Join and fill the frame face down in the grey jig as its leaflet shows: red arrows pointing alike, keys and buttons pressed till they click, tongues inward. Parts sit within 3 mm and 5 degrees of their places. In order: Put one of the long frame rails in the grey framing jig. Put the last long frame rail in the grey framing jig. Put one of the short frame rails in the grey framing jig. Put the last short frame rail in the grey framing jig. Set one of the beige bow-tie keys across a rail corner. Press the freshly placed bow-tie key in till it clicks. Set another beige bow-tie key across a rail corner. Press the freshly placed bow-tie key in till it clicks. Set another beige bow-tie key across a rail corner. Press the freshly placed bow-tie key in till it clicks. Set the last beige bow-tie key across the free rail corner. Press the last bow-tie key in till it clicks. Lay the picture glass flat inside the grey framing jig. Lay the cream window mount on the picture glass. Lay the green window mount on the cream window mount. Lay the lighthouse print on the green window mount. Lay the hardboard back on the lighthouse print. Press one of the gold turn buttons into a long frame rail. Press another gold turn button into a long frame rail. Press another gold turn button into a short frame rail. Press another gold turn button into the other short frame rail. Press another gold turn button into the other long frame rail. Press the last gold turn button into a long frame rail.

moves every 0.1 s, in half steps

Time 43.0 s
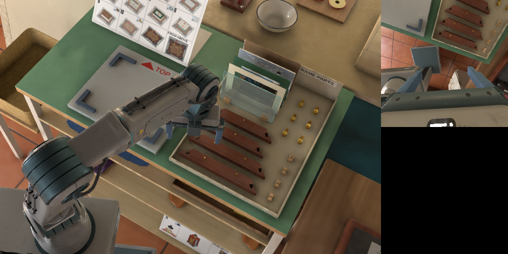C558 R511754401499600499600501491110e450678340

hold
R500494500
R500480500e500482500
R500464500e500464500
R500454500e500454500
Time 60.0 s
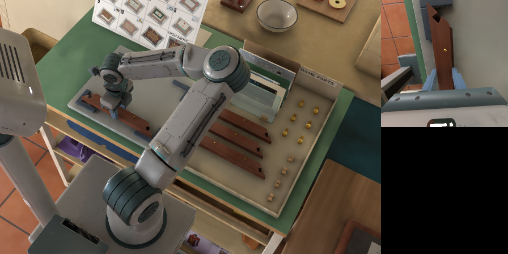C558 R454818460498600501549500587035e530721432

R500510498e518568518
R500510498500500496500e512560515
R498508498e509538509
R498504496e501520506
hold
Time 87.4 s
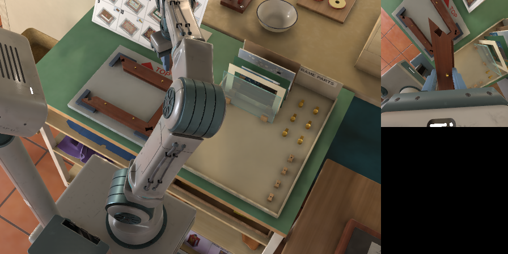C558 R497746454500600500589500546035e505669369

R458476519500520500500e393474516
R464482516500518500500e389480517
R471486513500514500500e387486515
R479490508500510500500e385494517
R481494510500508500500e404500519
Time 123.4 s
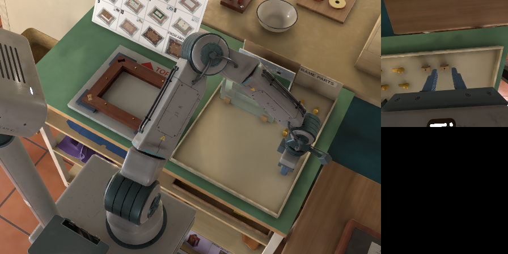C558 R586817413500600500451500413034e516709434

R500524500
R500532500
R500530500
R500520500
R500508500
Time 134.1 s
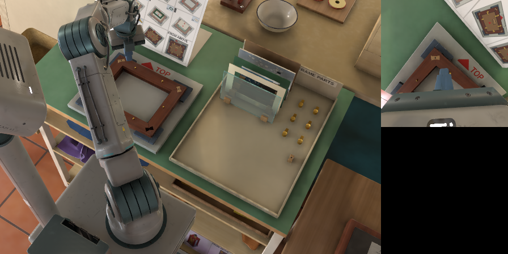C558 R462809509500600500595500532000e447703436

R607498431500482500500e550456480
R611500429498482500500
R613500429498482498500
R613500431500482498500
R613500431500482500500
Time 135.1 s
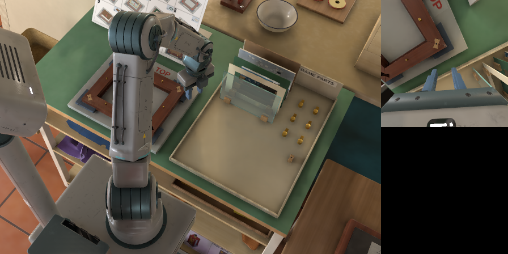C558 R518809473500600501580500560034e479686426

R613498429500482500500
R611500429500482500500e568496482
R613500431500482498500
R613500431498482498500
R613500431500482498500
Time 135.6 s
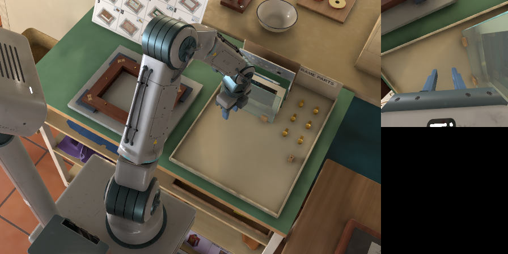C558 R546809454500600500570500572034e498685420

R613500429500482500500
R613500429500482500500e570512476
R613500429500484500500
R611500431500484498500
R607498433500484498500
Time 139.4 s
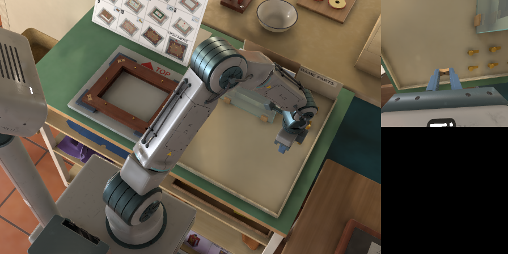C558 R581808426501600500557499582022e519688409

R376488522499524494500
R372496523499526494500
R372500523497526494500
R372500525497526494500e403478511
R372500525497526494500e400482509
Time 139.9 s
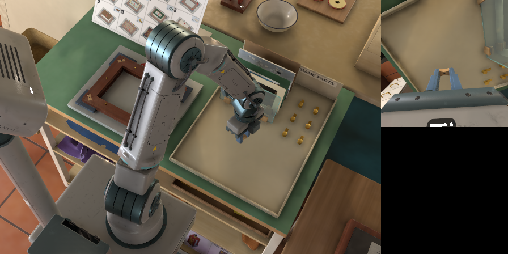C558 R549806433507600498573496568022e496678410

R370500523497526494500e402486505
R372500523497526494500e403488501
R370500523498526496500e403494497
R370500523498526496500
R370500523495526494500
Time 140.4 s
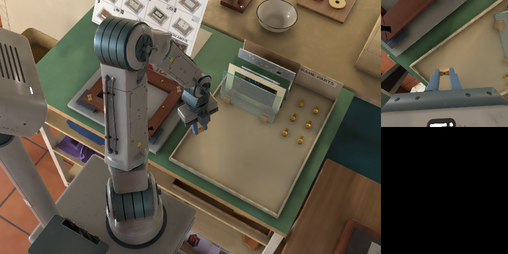C558 R516806439512599494587493549022e471676410

R372500523495526494500
R372500523496524496500
R383502519498522496500e416514487
R399506515498520496500
R427520512498516498500
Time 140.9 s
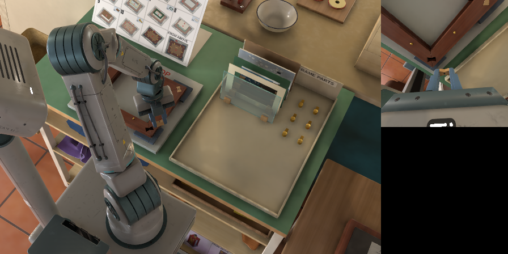C558 R486806444515598488595490530022e448678407

R455534507498510500500
R480536502
R494528501
R500516500
hold
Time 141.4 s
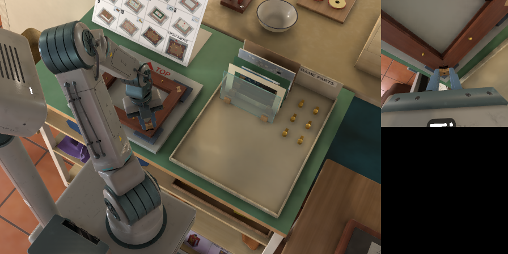C558 R480813446514598486596490526022e444683413

R500500500
hold
hold
R502504500
R502508500
R502510500
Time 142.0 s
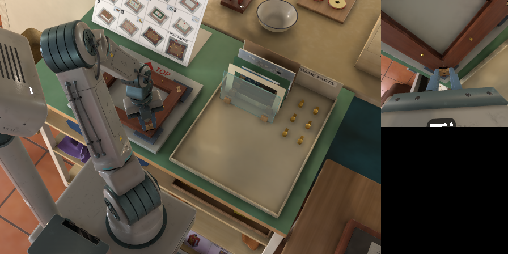C558 R480815446514598486596490526022e444683413

R500510500
R498508498500500504500
R496504498499500508500
R496502498497500512500
R498502500496500517500
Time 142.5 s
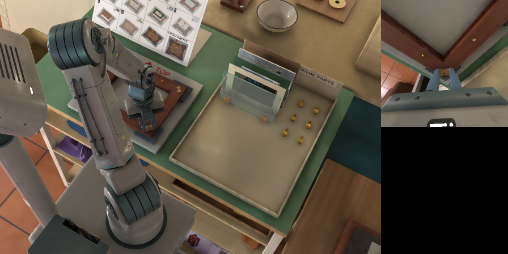C558 R479816445508599485596496526022e447683415

R498502504501500512500
R499502506507500507500
R499502506513500505500
R500502502517500506500
R500502502519500506500
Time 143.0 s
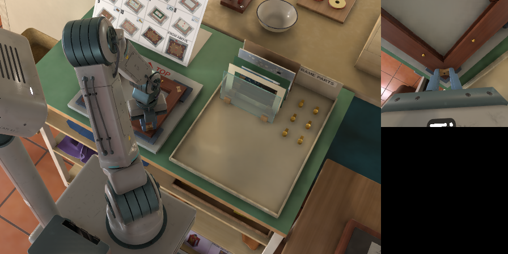C558 R479816446501600494596500526022e455681415

R500502502519500504500
R502502500512500503500
R502504498
hold
hold
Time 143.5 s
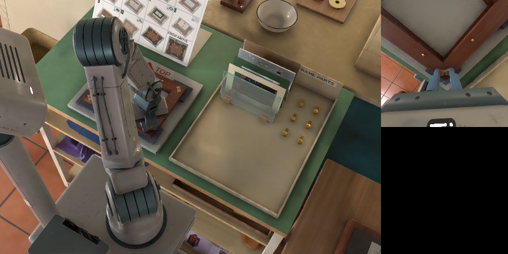C558 R479817446500600501596500526022e461678413

hold
R500500500500500500510
R500500500500500500508
hold
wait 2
R500494500498500500500
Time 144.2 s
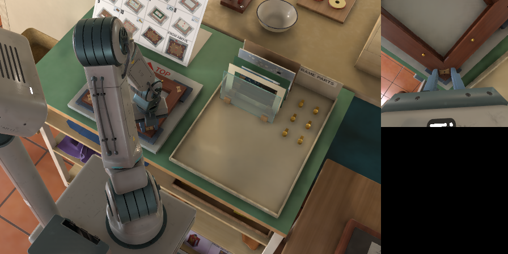C558 R479817446500600501596500526030e461678413

R500490500
R500488500498500498500
R502488500498502498500
R500492500
hold
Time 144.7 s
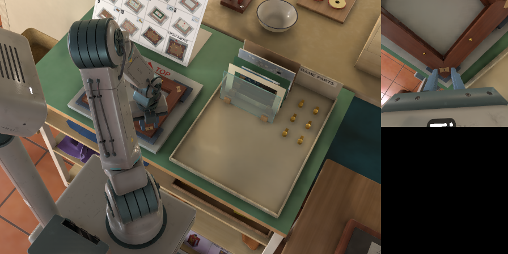C558 R480814446500600499597500526030e459678411

hold
R500500500500500500470
hold
hold
hold
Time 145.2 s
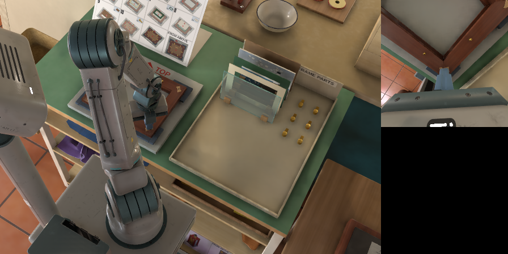C558 R480815446500600499597500526000e459678411

hold
R500506500
R500512500
R500520500
R500524500
R500522500e499514522
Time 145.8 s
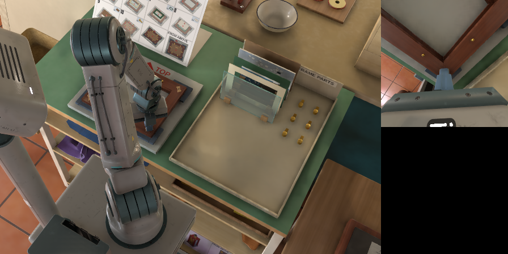C558 R479817446500600499597500526000e460679414

R500520500
R500522500
hold
hold
R500516500
R500506500
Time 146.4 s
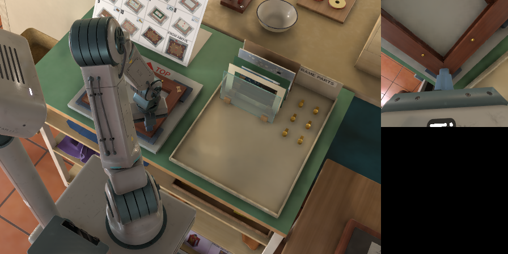C558 R479817446500600499597500526000e459679414

R502482500
R504452502500498500500
R519420504500494500500
R535406510500490500500
R567404521500482500500
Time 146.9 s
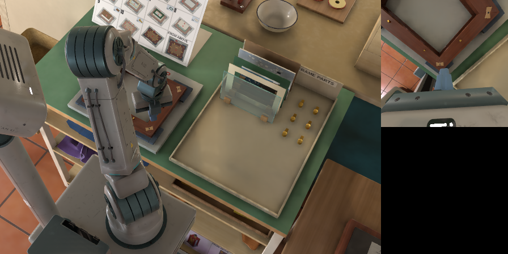C558 R484801447500600499595500531000e460673402

R592406530500474500500
R613416536500468498500
R623434538500466498521e534502514
R628460542498464500500
R628480542500464500500
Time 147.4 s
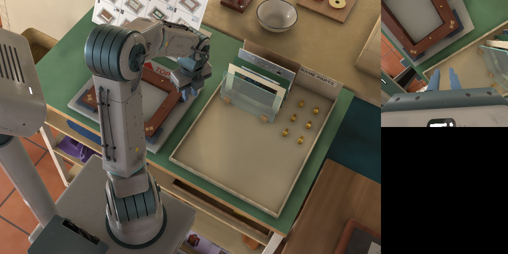C558 R514784456500600499582501557021e470671400

R627494540500466500500
R625498540500466500500
R625502540500464500500
R623502540502464500500
R615500535502468500500e564544549
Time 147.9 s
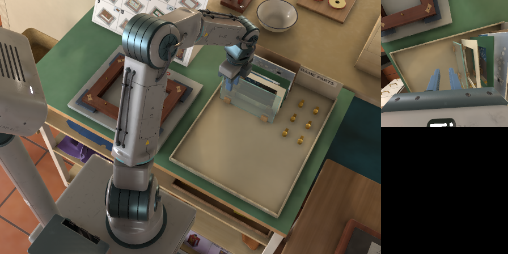C558 R546784466499600499561501579021e486680416

R600500531502472498500e557542542
R571502524502480498500e544532529
R546500515502488500500
R521498506500494500500
hold
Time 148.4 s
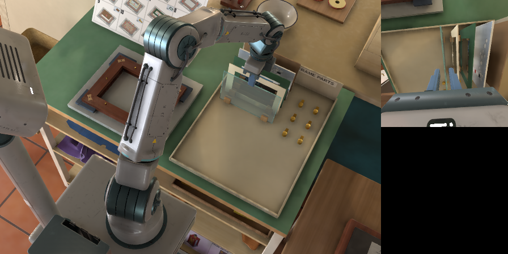C558 R560784470499600499550501587021e496687423

hold
R500500500
hold
hold
R500508500
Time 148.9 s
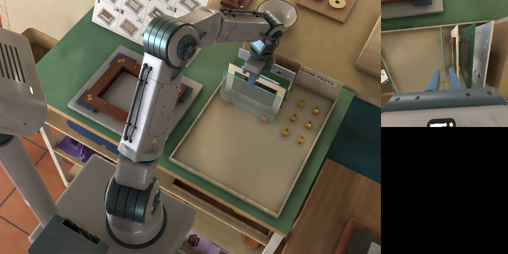C558 R560784470500600499550501587021e496687423

R500516500
R500534500
R500546500
R498544498
R500532500
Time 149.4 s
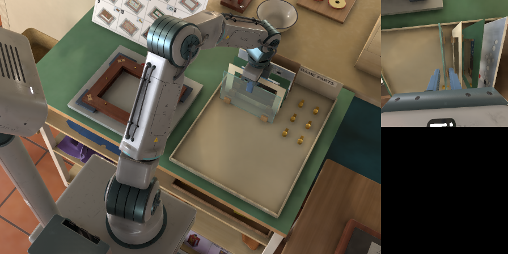C558 R559793470499600499550501587021e498690426

R500516500
hold
R500500500
R500500498502500500479
R500500500
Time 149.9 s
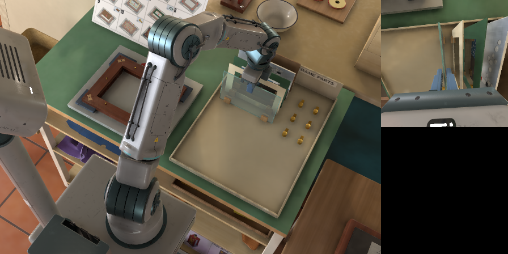C558 R559795470500600500550500587002e498691426

R500500500500500500500
hold
hold
hold
R500492500
R500484500
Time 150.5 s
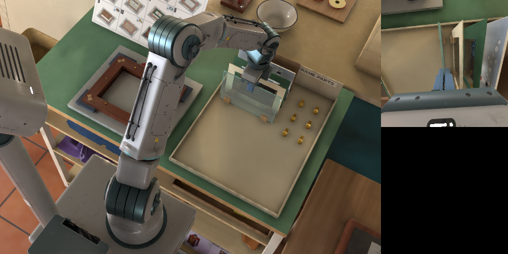C558 R559794471500600500550501587002e498691426

R500462500
R500444500
R500432500e484480482
R494436501
R476458503504500498500
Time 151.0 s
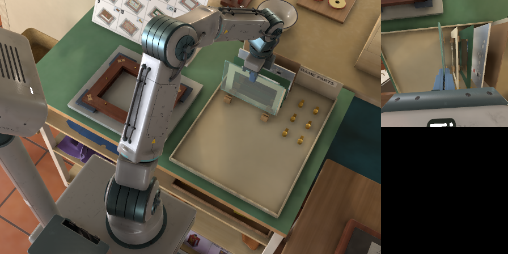C558 R559780471500600500550500587002e495686422

R456476505506500495500
R426490506509500495500
R401496511513500492500
R381498514515500490500
R373496514517500488500e429462444
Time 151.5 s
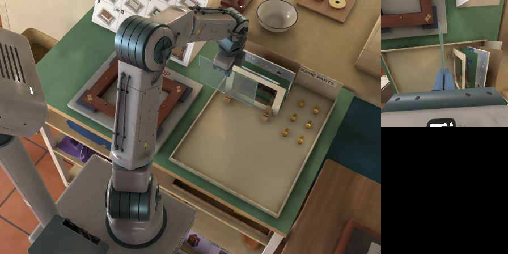C558 R536779474507599510550487586002e483677412

R371496515517500490500e431466443
R371498513517500490500
R371498513517500490500
R371498515517500490500
R371496515517500490500
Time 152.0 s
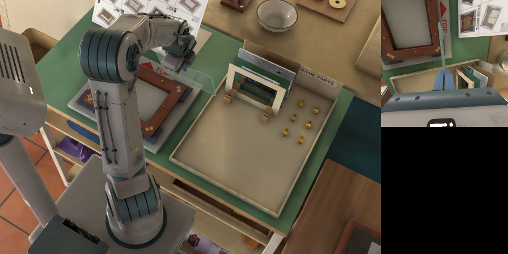C558 R503778478517595525548469582002e467670398

R371498513517500490500
R371498513517500490500e426502468
R375498512517500490500
R387508513515500490500
R408520508513500492500
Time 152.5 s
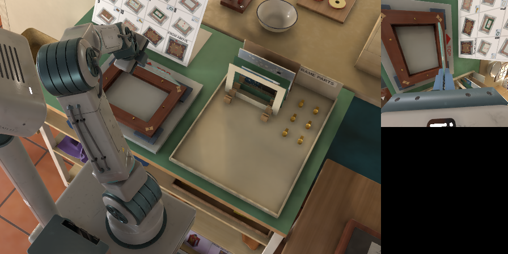C558 R473779481526589538544454577002e449671391

R440538507507500495500
R466546502504500498500
R488538501
R496522500
hold
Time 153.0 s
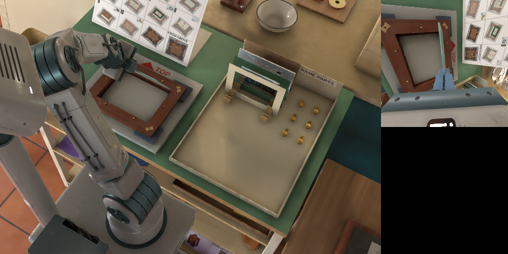C558 R466787482528587541543451575002e438676395

hold
hold
R502506498502500498500
R502512500
R500518500
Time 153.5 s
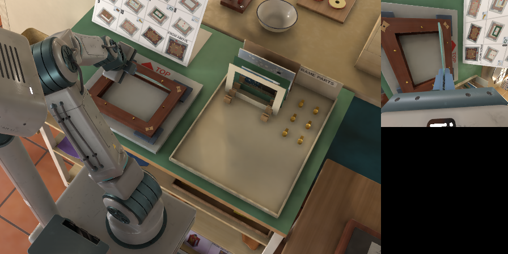C558 R466789482528587541543450575002e437677395

R500516500
R498510500
R494504503
R498504504502498502500
R504508502502498504500
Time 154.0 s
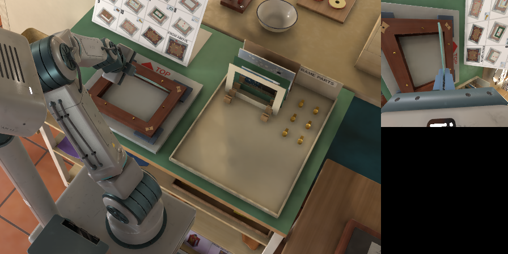C558 R466792483528587542543450575002e436679397

R508512501502496504500
R508512501502498504500
R506510503
R507502505
R502500504
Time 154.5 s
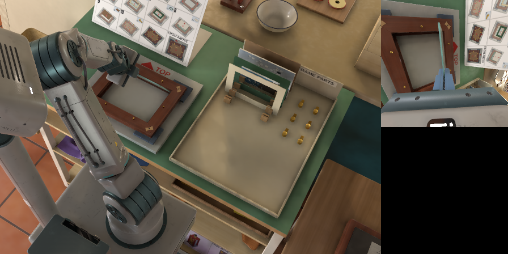C558 R468794483525587543543450575002e438678400

hold
hold
R502500502500500500540
R502500502500500500540
R500500502500500500540
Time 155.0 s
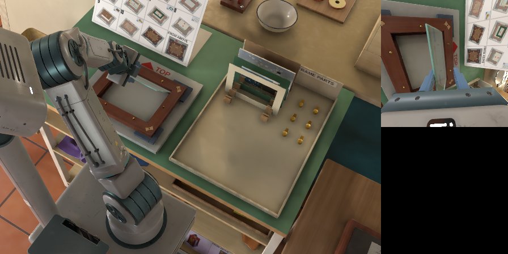C558 R468794484525587543543450575042e439678400

R500500500500500500523
hold
hold
R500500498
R500502496
R495506491498500500500
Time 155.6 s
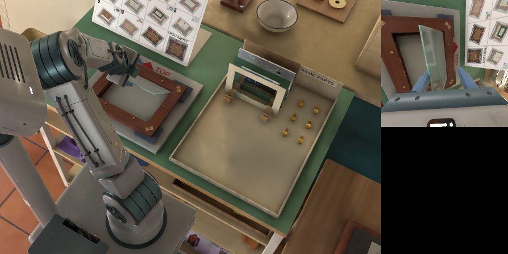C558 R468795483525587543543450575066e439679400

R492514485496500502500
R487522477494500505500
R485530472493500505500
R482536468491500505500
R483540472489500505500
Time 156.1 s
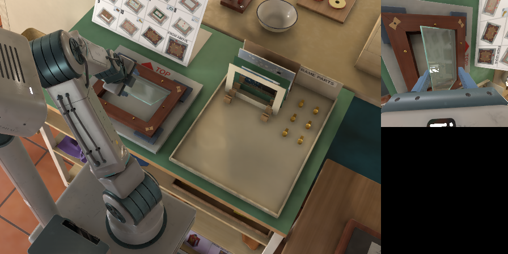C558 R464802477522590537545456578066e439679402

R487542475489500505500
R490544479491500505500
R492542481491500505500
R492538487493500505500
R495528493494500505500
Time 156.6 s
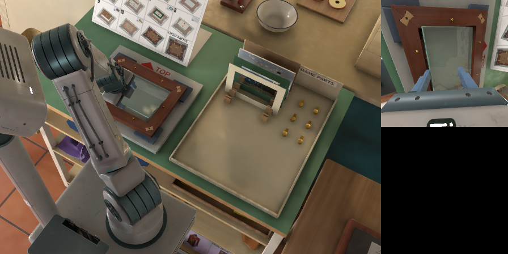C558 R461812472518594530547465581066e441682409

R498516496
R498506496
R497502492
R495500491
R495500491
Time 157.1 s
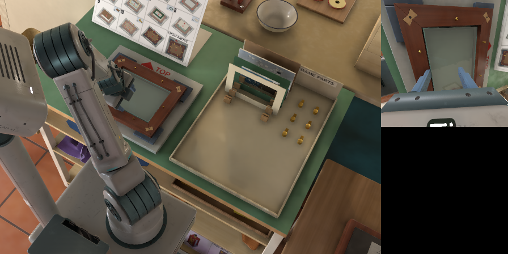C558 R460814471518594530547466581065e441683410

R495500493
hold
hold
hold
R500494500
R502486500
